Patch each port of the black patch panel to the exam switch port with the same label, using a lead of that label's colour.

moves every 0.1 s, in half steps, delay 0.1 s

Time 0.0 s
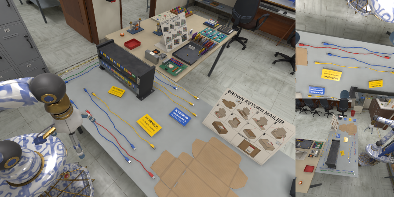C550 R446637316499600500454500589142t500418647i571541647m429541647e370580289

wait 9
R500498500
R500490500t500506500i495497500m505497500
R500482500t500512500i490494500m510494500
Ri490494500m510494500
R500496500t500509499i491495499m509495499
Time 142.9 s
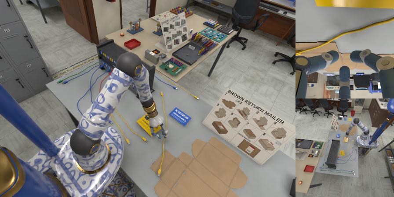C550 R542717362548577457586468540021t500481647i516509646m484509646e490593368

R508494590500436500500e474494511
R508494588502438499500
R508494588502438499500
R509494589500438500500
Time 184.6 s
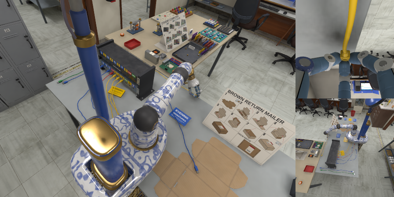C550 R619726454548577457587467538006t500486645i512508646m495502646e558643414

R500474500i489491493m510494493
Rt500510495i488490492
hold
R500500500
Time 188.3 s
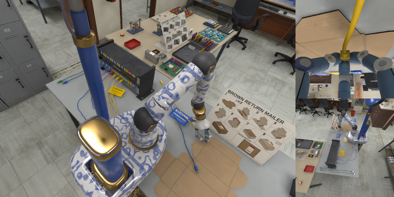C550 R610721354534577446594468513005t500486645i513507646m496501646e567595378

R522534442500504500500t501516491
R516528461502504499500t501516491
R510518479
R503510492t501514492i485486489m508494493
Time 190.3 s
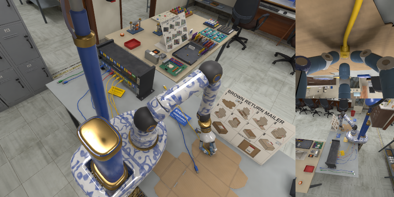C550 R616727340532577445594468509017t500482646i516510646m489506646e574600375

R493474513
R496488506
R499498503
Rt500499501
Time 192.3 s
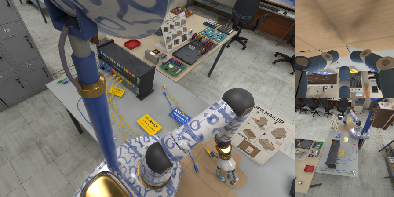C550 R629722299532577445594468509022t500481647i516510646m484509647e585596331

hold
hold
hold
hold
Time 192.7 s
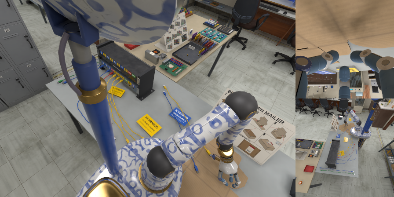C550 R630722297532577445594468509022t500481647i516510646m484509647e586596328

R496494509500494500500
R489490522500486500500
R476486546500472500500
R466486574500460500500
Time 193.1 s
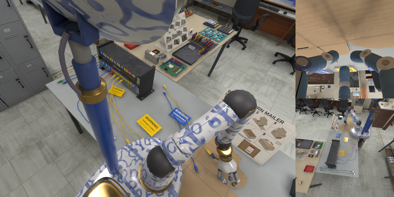C550 R629721299534577446594468513022t500481647i516510646m484509647e584594329

R454490595500452500500
R448494605500446500500
R447494612500444500500
R447494612500446500500
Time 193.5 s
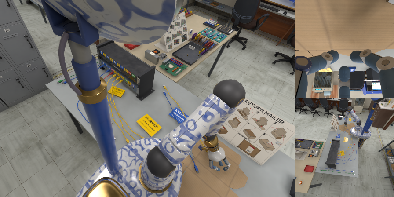C550 R620719319551577462583468545022t500481647i516510646m484509647e575590337

R446494615500444500500e464492527
R446494613500444500500e469494523
R447496612500444500500e467496524
R446496613500444500500e466498522
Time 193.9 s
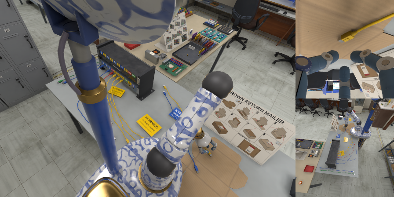C550 R609717344562577485558468575022t500481647i516510646m484509647e566588343

R448494610500444500500
R450494609500444500500
R451494610502444499500
R450494613503444501500
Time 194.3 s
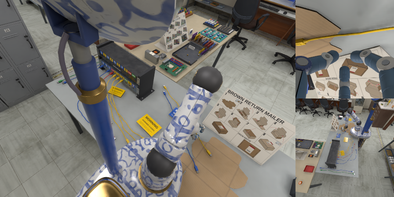C550 R597716369563577512521468592022t500481647i516510646m484509647e559588348

R449494611501444502500
R449494616500442500500e496504509
R450494613500442500500e502508508
R452494612500444500500e505510509
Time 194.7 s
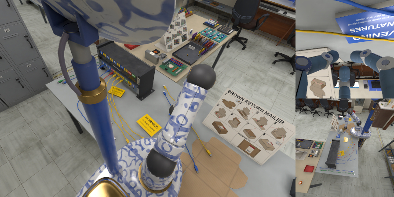C550 R585715395552577537482468593022t500481647i516510646m484509647e555588351

R454494611502444499500e505514511
R454494613503444501500e511516512
R453494614501442502500e518522513
R454494616500442500500e523528515
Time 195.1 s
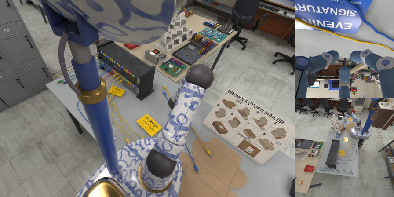C550 R574714420533577555445468577022t500481647i516510646m484509647e555591354

R455494615500442500500e530538519
R458494611500444500500e537546519
R462504598503448501500
R471516580503452501500
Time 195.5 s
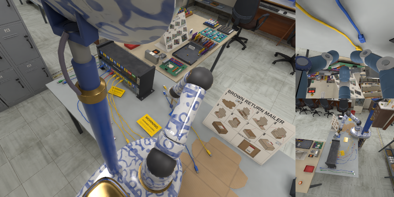C550 R562713445507577563418469548022t500481647i516510646m484509647e559598358

R485530555501458502500
R497540529500468500500
R504534512503478501500
R505524502503488501500
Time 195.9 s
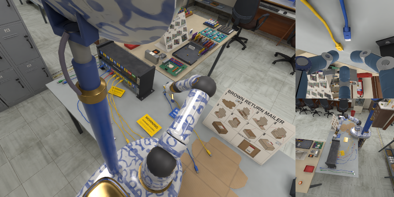C550 R556719458487577562407469520022t500481647i516510646m484509647e569612362

R504512498
R502504499500498500500
hold
hold
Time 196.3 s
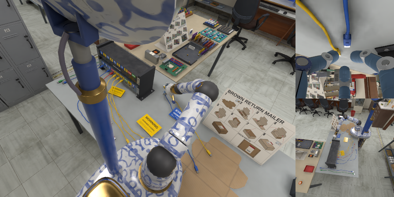C550 R556722458483577562406468514022t500481647i516510646m484509647e574617361

R497508504
R493518508500498500500
R489526510
R489528510498498501500
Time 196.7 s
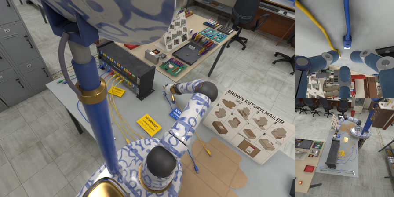C550 R556724459483577562406468513022t500481647i516510646m484509647e574619362

R494528505
R499524503
R500518500
R500512500
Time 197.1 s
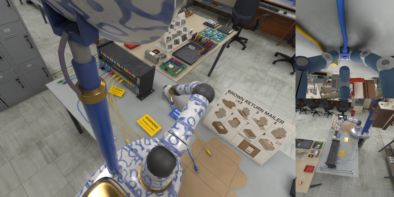C550 R554730460482577561406468513021t500481647i516510646m484509647e573625365

hold
Rt500501501i499499500m503499500
Rt500503501i497497500m504498500
Rm505498500
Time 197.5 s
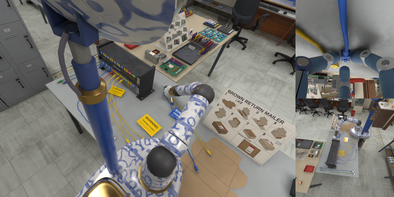C550 R555731461482577562406468513019t500484646i515510646m484509647e574625365

Rt500497501i502500501m505497500
Rm505497500
Rm505497500
Rm505497500
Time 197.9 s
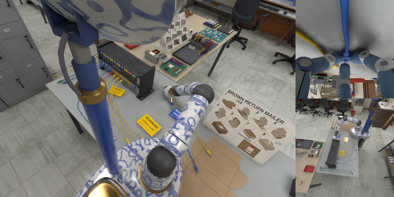C550 R555731460482577562406468513013t500486646i514510646m490506647e573625365

Rm505497499
Rt500501500i497497499m504498498
Rt500507497i489492494m511494492
R499504498
R499494498t500507497m511494493
R499482498t500508497i490492494
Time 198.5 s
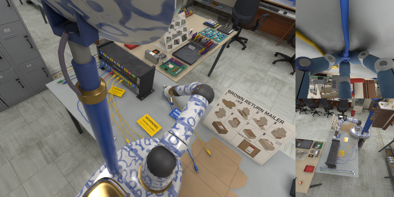C550 R554731461482577562406468513007t500486645i512509646m495503645e574625365

R500470500t500509496i489492493m510494494
R500464500i488491493m511494493
R500464500t500509495
R500468500
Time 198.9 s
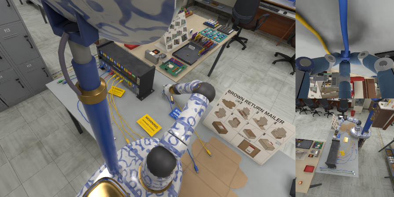C550 R554726460482577561406468513006t500487645i512508645m495503645e573621364

R500480500m510494493
R500494500500498500500
R500500500
hold
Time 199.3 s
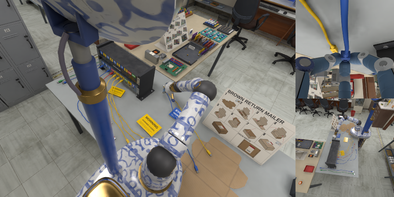C550 R554722460482577561406468512006t500487645i512508645m495503645e572618362

R499498498
R496488497501504502500
R491478491503508501500i488490492
R473468473502516499500
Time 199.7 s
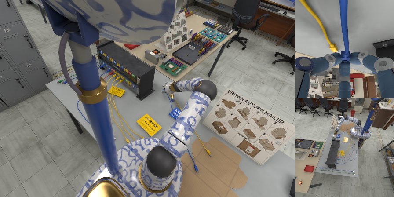C550 R554720460482577562407467514006t500487645i512508645m495503645e572617362

R451466453502522499500
R431472432502528499500t500511495i488489492m510493493
R420482418502530499500t500512493i486488490m512492491e410428495
R412488410502530499500t500514493i484487489m514491490e407440494
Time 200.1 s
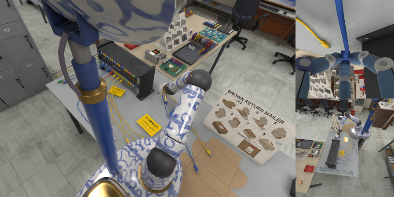C550 R543714449494575565410467529006t500487645i512508645m495502645e560602361

R410490407502530499500t501515492i483486488m515490489
R409490405502532499500
R407490406502532499500
R407492406502532499500e404478493
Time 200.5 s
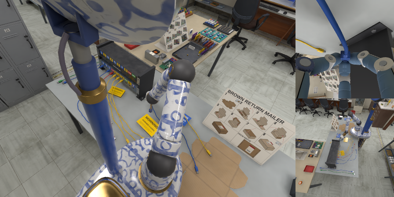C550 R524711428510574567419467548005t500487645i512508645m496502645e540591359

R411492413499532498500e411488494
R411490440499532498500e412498495
R406488470501530497500e419508499
R404484511501530497500e428522508
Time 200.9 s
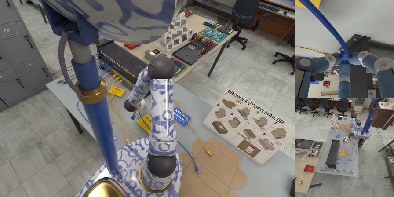C550 R506709413526573563432467565005t500487645i512508645m496502645e521588358

R407478547501530497500t501513493i487487491m510492492e438534516
R404478572502532499500t501510495i490489493m507494495e442550527
R407482581502532499500t501510495
R429498577502526499500t501511494i488489492m508494494
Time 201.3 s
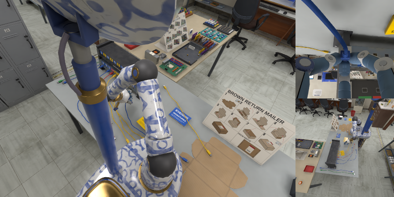C550 R485704424541572556448468579006t500487645i512508645m496502645e506595361

R457514569502518499500t501513493i486487490m510493492
R491528561502510499500t501515492i484486489m512491491
R517538554502504499500t501516491i483486488m513491490
R531536547t501516491
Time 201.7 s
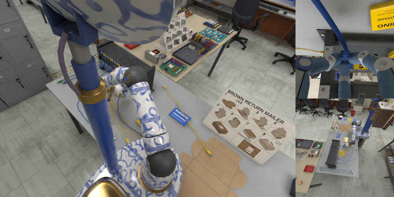C550 R478709438549571550458469585005t500487645i512507645m496502645e498610368

R534528536t501515491i484485488
R525516523
R514506513t501513493i486487490m509493493
R508500507t501511495i489489493m506495496
